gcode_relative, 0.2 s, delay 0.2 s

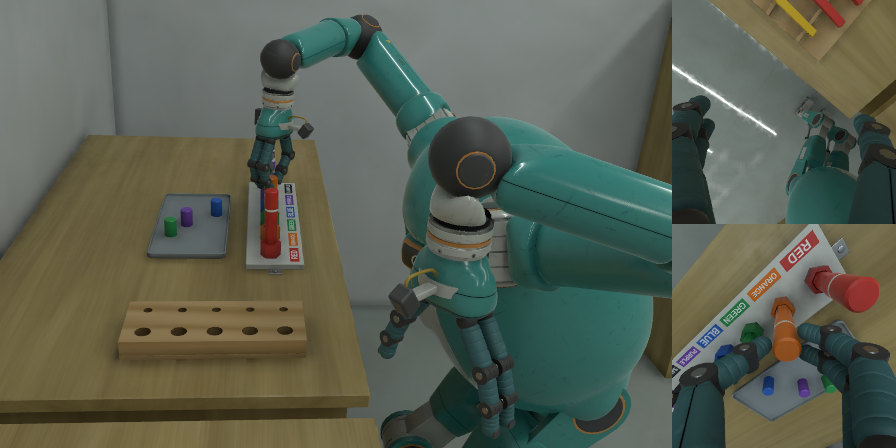R 383 -262 140, 5 1 -100, 62 79 3, 23, tips 0 -20 144, 12 20 146, -12 21 147. L 239 498 215, 0 0 -100, 57 -82 0, 126, tips 0 75 145, 12 -74 147, -12 -74 147. Base. Camera 434 1098 653, -12 -91 -40, -99 11 5

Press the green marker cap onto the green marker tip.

T1 G91 G1 X1.3 Y-0.1 Z27.0 A0.0 B0.0 C-0.5 S28.3
